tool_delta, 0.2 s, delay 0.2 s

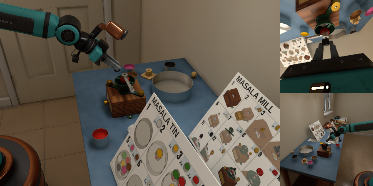R -87 545 944, 70 70 14, -19 0 98, 21. Camera 747, 0 58 81, 100 -1 0

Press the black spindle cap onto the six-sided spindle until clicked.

R497500506500500500479
